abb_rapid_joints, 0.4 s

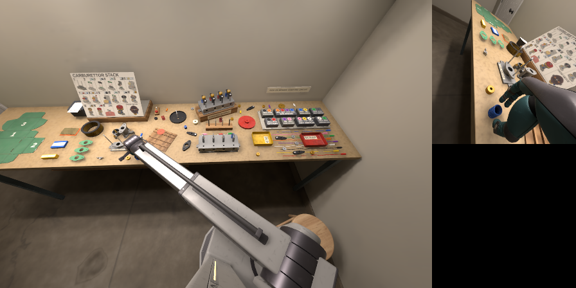R joints -73 82 278 0 -45 2, 289 828 898, -1 -1 -100, 32 95 -1, 34, tips 15 23 122, 24 73 123, 6 72 123, -8 32 78, -18 32 70. Torso joints 709. Base. Camera 21 198 1678, 54 19 -82, 34 -94 0
MoveAbsJ [-72.7,81.8,278.1,-0.2,-45.3,1.6], vmax, fine, tool0;
g_MoveTo 34.2;
Set_thumb [15.2,23.1,121.9];
Set_index [23.8,72.9,122.8];
Set_middle [6.4,71.8,122.9];
Set_ring [-8.3,31.6,78.0];
Set_little [-18.4,32.2,70.2];
Set_torso [708.9];
Set_base [0.0,0.0,0.0];

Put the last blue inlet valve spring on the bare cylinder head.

MoveAbsJ [-73.1,80.5,285.1,-0.5,-43.9,2.1], vmax, fine, tool0;
g_MoveTo 22.1;
Set_thumb [15.3,29.0,122.0];
Set_index [23.8,66.7,122.8];
Set_middle [6.3,63.9,122.9];
Set_ring [-9.1,31.4,77.8];
Set_little [-18.0,32.7,70.1];
